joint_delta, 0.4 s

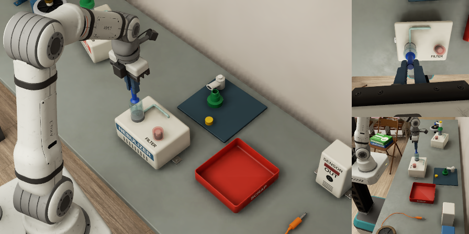R joints -30 12 118 0 49 19, 433 211 1037, 0 0 -100, 19 -98 0, 13. Torso joints 518. Base. Camera -69 -832 2229, 34 56 -76, 82 -57 -5

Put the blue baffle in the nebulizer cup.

R500504502500494500496
